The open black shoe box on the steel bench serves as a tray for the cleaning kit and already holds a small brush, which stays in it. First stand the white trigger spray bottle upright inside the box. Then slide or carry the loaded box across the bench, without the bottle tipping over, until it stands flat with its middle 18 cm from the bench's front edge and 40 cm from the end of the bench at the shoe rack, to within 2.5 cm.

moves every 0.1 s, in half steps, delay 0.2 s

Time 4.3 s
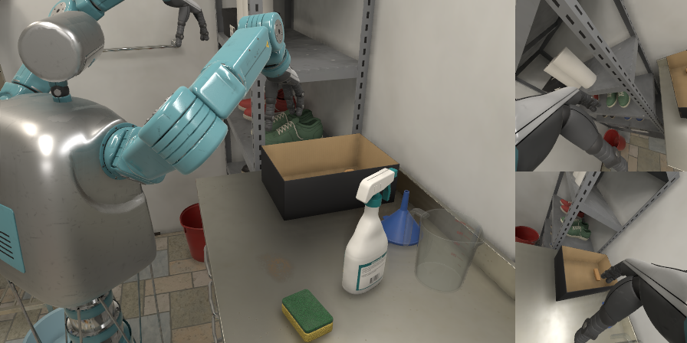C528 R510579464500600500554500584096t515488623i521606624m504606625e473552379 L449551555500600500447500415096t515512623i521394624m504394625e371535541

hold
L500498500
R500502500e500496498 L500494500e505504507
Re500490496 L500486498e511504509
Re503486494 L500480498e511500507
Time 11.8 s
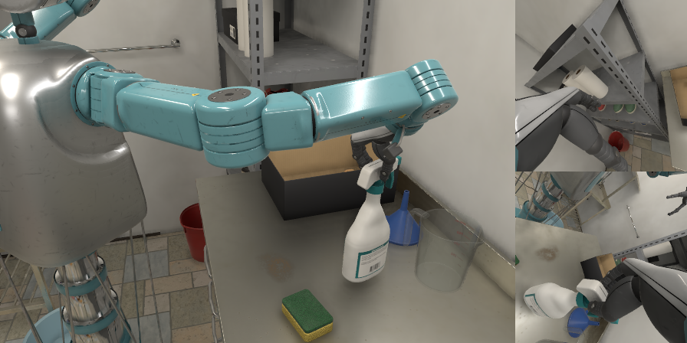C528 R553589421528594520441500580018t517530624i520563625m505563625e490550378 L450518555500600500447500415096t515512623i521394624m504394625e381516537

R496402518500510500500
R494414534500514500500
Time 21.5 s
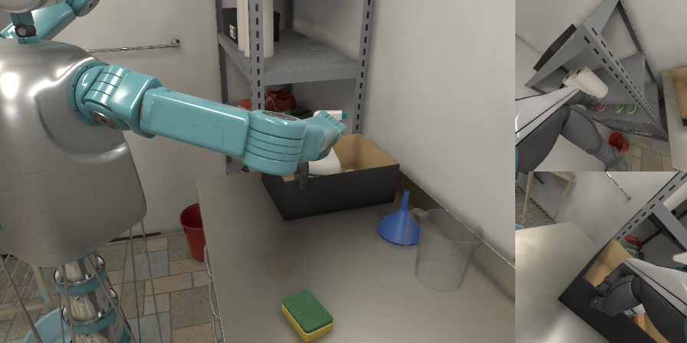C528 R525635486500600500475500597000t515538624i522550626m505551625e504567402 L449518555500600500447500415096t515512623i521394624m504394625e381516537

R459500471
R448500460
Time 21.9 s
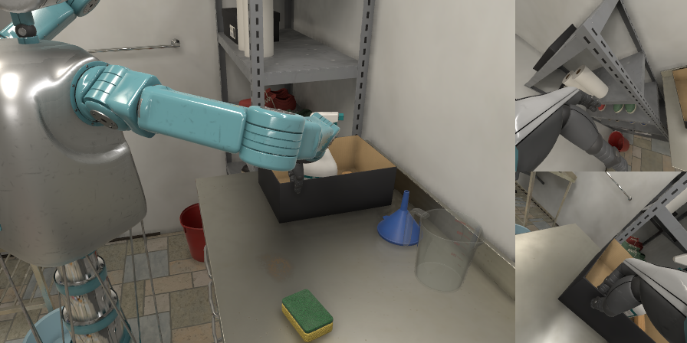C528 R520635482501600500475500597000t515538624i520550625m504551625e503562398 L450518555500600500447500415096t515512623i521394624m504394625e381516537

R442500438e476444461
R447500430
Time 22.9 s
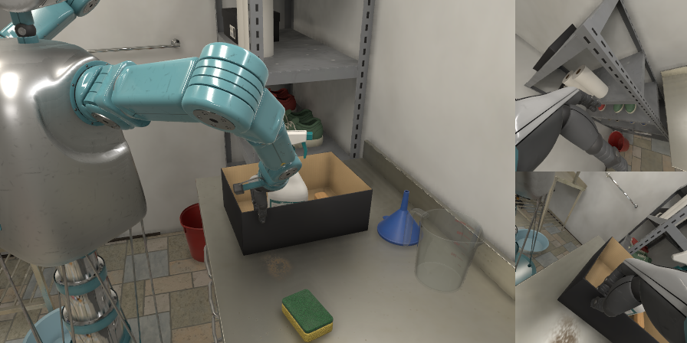C528 R496635448500600501475499597000t514538624i520550625m504551625e486537378 L450518555500600500447500415096t515512623i521394624m504394625e381516538

R469500428
R472500439t504521492i500487495
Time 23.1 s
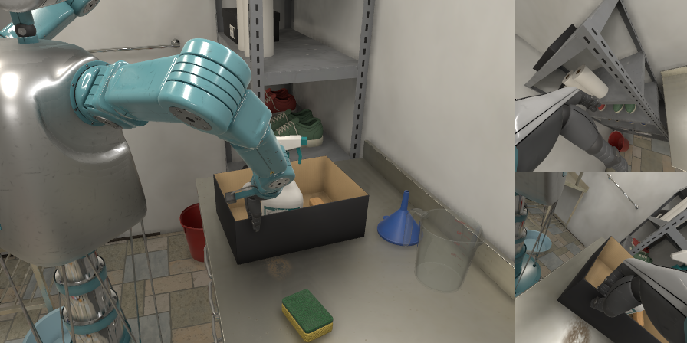C528 R493635440500600501475499597000t514538624i520549625m504551625e480536373 L450518555500600500447500415096t515512623i521394624m504394625e381516538

R479500450
R484500462
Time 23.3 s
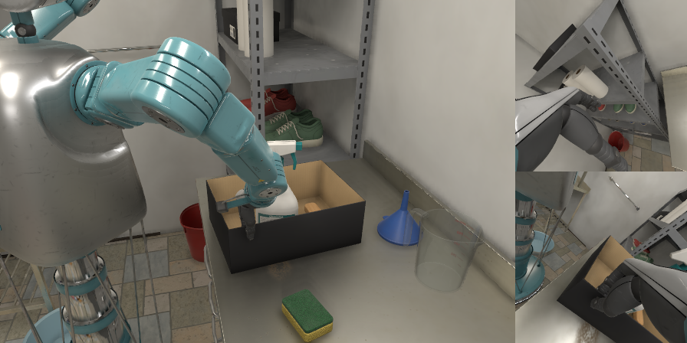C528 R490635432500600501475499597000t514538624i520549625m504551625e474534368 L449518555500600500447500415096t515512623i521394624m504394625e381516538

R491500473
R494500485
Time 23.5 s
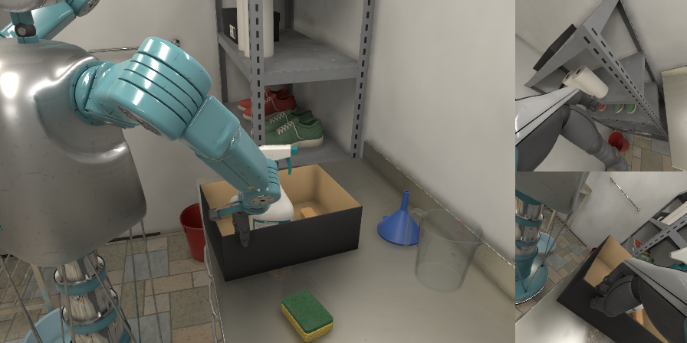C528 R487635427500600501475499597000t516537624i525549625m504551625e469534366 L449518555500600500447500415096t515512623i521394624m504394625e381516538

hold
hold
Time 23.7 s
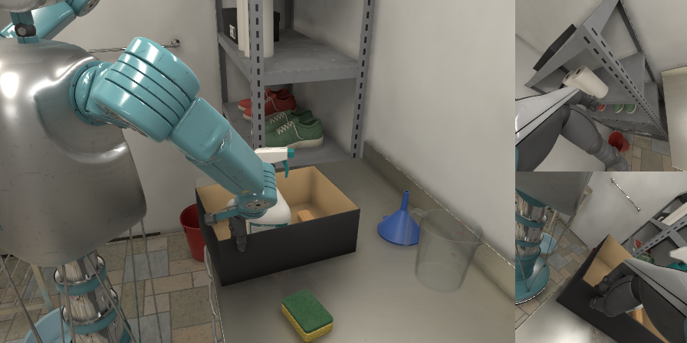C528 R486635424500600501475499597000t516537624i526548625m504551625e466534364 L449518555500600500447500415096t515512623i521394624m504394625e381516538

hold
Rt501511497i496494498m500497499
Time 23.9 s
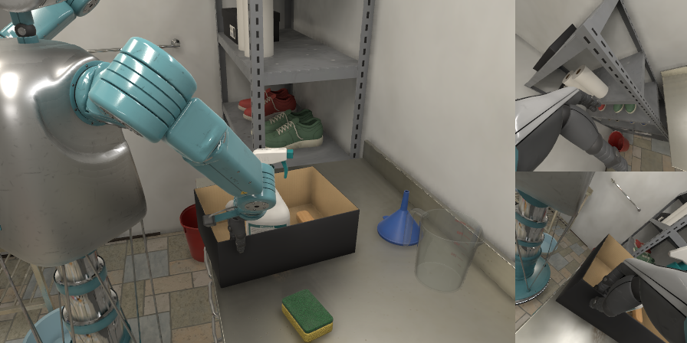C528 R486635424500600501475499597000t516537624i526548625m504551625e466534364 L450518555500600500447500415096t515512623i521394624m504394625e381516538

R500498498t500501500i500501500m500499500
Rt500499500m500501500
R502494500t500498499i501501500m500502499
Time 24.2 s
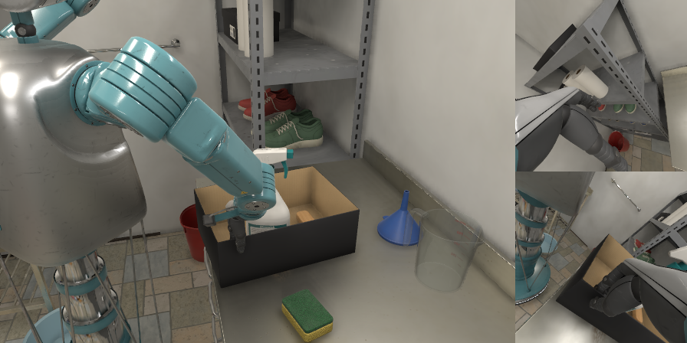C528 R486635424500600501475500597000t516536625i525549625m504551625e466534364 L449518555500600500447500415096t515512623i521394624m504394625e381516538

R502480500i501501500m500502499e495482506
R500462500t500497500i500502501m500503500
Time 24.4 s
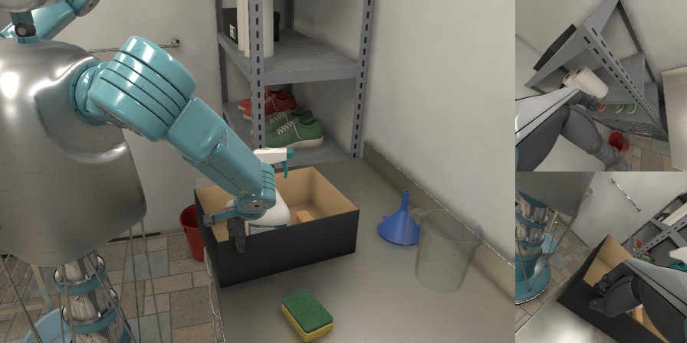C528 R486634423500600500475500597001t515535625i526550626m504552626e466533364 L449518555500600500447500415096t515512623i521394624m504394625e381516538

R500440502t500493500i499513500m500509500
R499420506t500488500i498518500m500514500
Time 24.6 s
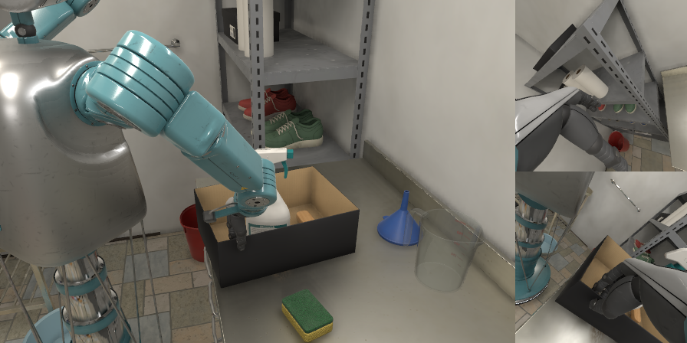C528 R486632423500600500475500597003t515534624i527552626m504554625e465532364 L450518555500600500447500415096t515512623i521394624m504394625e381516538

R497412514t500486500i498518500m500514500
R494416521t500491500i497511499m500510500
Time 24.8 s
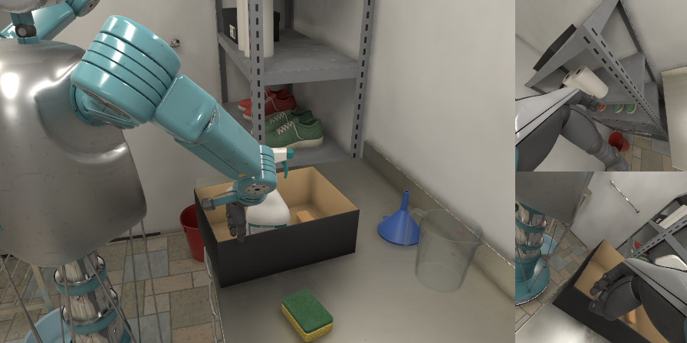C528 R486624424500600500475500597013t515530624i526558626m504559625e462528365 L449518555500600500447500415096t515512623i521394624m504394625e381516537

R494434521t500498500i497505499e466484498
R496454518e475504491
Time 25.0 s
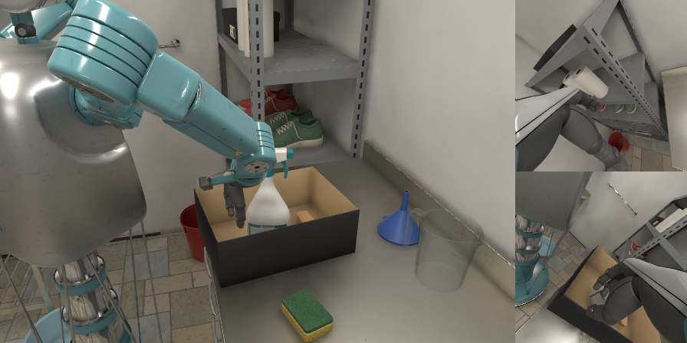C528 R485615425500600500475500597033t515521624i524570626m504569625e457523365 L449518555500600500447500415096t515512623i521394624m504394625e381516537

R499476510e487510493
Ri499500500e496506496
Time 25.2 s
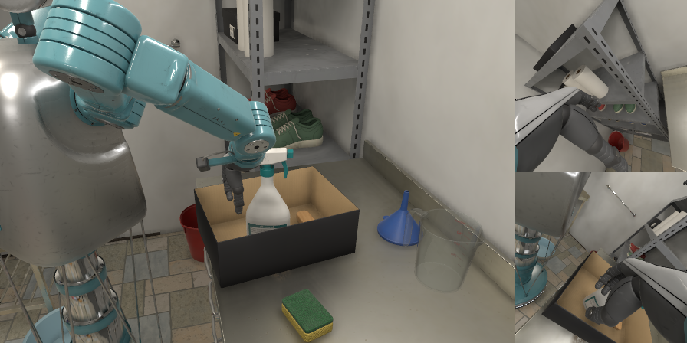C528 R485609427500600500475500597037t515520624i522572625m504572625e453520365 L449518555500600500447500415096t515512623i521394624m504394625e381516537

hold
R500500500
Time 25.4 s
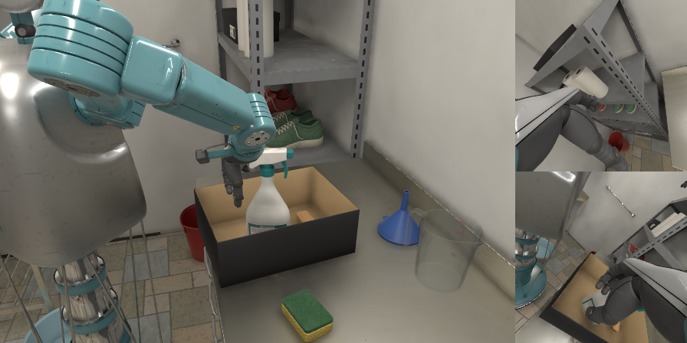C528 R485607428500600500475500597036t515521624i522573625m504572625e451521364 L449518555500600500447500415096t515512623i521394624m504394625e381516537

hold
hold
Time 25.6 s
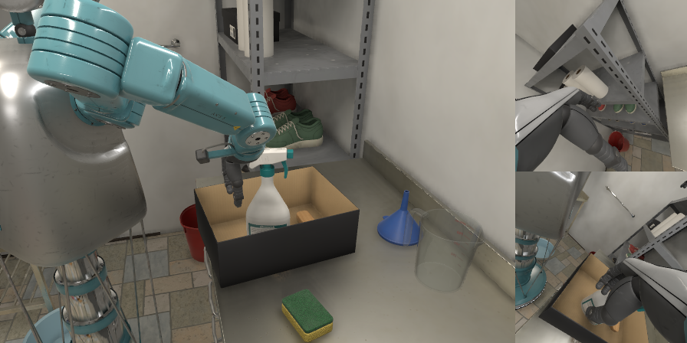C528 R485607428500600500475500597036t515521624i521573625m504572625e451522364 L449518555500600500447500415096t515512623i521394624m504394625e381516538

hold
hold
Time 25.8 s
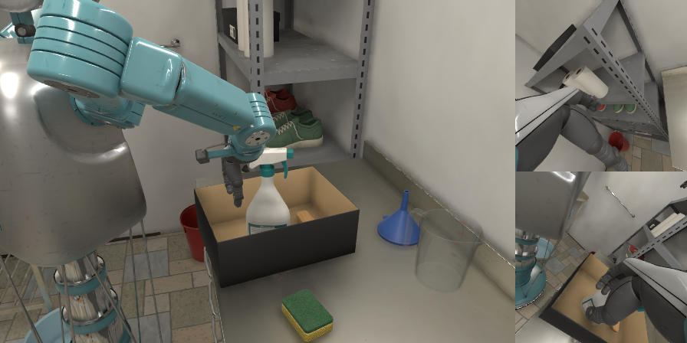C528 R485607428500600500475500597036t515521624i521573625m504572625e451522364 L449518555500600500447500415096t515512623i521394624m504394625e381516538

hold
hold
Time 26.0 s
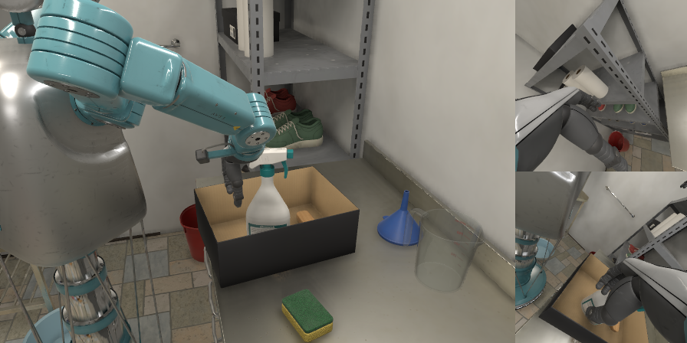C528 R485607428500600500475500597036t515521624i521573625m504572625e451522364 L449518555500600500447500415096t515512623i521394624m504394625e381516538

hold
hold
